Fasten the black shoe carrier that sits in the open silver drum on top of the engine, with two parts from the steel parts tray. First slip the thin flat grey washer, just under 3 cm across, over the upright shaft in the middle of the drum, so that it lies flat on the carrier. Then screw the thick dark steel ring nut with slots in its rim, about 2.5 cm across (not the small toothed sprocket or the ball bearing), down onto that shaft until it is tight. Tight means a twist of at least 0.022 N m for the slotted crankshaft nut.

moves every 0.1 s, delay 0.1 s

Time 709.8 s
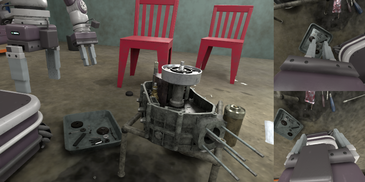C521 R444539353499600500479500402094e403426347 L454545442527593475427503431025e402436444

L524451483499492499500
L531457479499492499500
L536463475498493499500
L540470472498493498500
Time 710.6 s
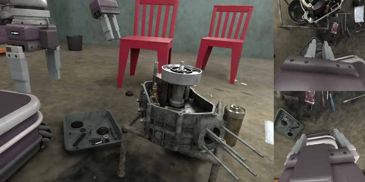C521 R444539353499600500479500402094e403426347 L485517419535592480447502415025e410421432

L547495468499492498500
L547498467499492498500
L547499467499492497500
L547500467499492497500
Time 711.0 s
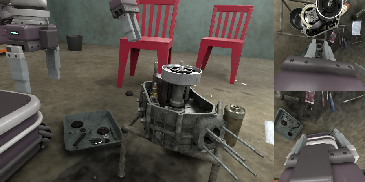C521 R444539353499600500479500402094e403426347 L501516407538591483456501410025e420425426

L548500467498492497500
L547501468498492498500
L546501469499492498500
L540502472499495498500
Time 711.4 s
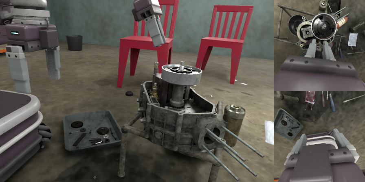C521 R444539353499600500479500402094e403426347 L521517393541590485467500406025e433437418

L533504476499497498500
L523505484500499498500
L514507490
L506506496
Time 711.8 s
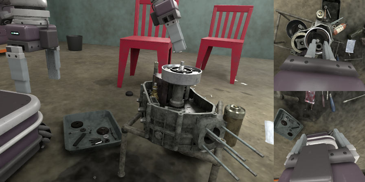C521 R444539353499600500479500402094e403426347 L533519383543589487470500405025e443454411

L502504499
L500502500
hold
L499500500
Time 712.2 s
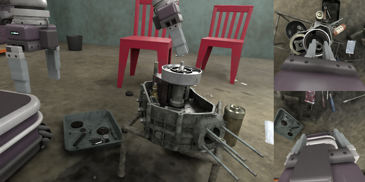C521 R444539353499600500479500402094e403426347 L534521383543589487470500405025e444456410

hold
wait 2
L505503502
L509507504
L507509503
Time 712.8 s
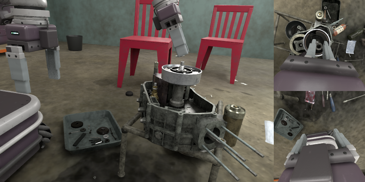C521 R444539353499600500479500402094e403426347 L535521383543589487470500405025e445457410

L502507501
L500506500
L499505500
L499504500
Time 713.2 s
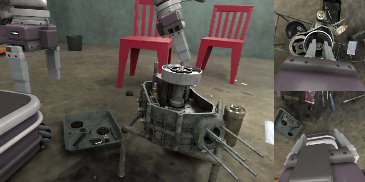C521 R444539353499600500479500402094e403426347 L537526384543589487470500405025e446462411

L499504500
L499505500
L500504500
L499502500
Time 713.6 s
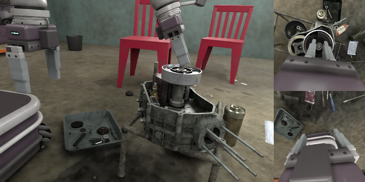C521 R444539353499600500479500402094e403426347 L537528384543589487470500405025e446463410

hold
hold
L499502500500500500510
L499502500500500500505
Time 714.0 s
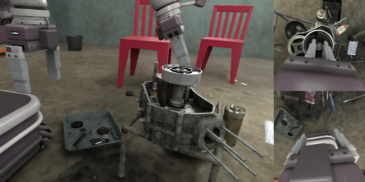C521 R444539353499600500479500402094e403426347 L537528384544589487470500405025e446463411

hold
hold
L499497500
L499492500
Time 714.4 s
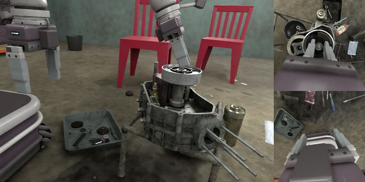C521 R444539353499600500479500402094e403426347 L537529384544589487470500405030e446463411

L499487500
L499489500
hold
L499499500
